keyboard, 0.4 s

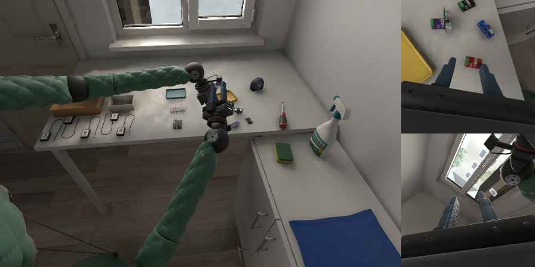R 70 483 677, 6 -39 92, -68 66 32, 38. L 84 697 800, 52 83 -20, -37 0 -93, 46. Camera 746, 0 74 68, 100 -1 0

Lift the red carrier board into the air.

R> f1 w1 L> f2
